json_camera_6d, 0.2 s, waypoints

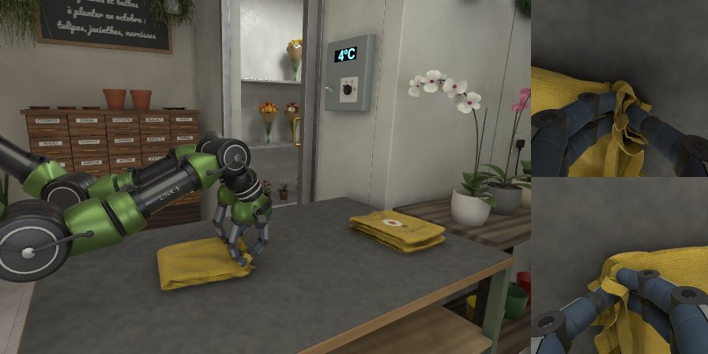R -47 179 708, -16 96 21, -92 -7 -39, 0, tips 0 -7 145, 12 6 146, -12 8 147. L -90 155 818, -12 99 11, 92 7 39, 2, tips 0 12 145, 12 -7 146, -12 -7 146. Base. Camera 1166, 1 -98 -22
{"right": {"position": [-0.047, 0.179, 0.708], "rotation": [0.363, 0.255, -0.896, -0.918, -0.066, -0.391], "gripper": 0.000, "thumb": [0.000, -0.007, 0.145], "index": [0.012, 0.006, 0.146], "middle": [-0.012, 0.008, 0.147]}, "left": {"position": [-0.090, 0.155, 0.818], "rotation": [-0.382, -0.151, 0.912, 0.916, 0.065, 0.395], "gripper": 0.002, "thumb": [0.000, 0.012, 0.145], "index": [0.012, -0.007, 0.146], "middle": [-0.012, -0.007, 0.146]}, "base": [0.000, 0.000, 0.000]}

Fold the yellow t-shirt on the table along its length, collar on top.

{"right": {"position": [-0.043, 0.178, 0.710], "rotation": [0.363, 0.254, -0.897, -0.918, -0.068, -0.390], "gripper": 0.036, "thumb": [0.000, -0.028, 0.146], "index": [0.012, 0.027, 0.146], "middle": [-0.012, 0.027, 0.146]}, "left": {"position": [-0.086, 0.154, 0.819], "rotation": [-0.382, -0.151, 0.911, 0.916, 0.065, 0.395], "gripper": 0.035, "thumb": [0.000, 0.028, 0.145], "index": [0.012, -0.027, 0.146], "middle": [-0.012, -0.027, 0.146]}, "base": [0.000, 0.000, 0.000]}
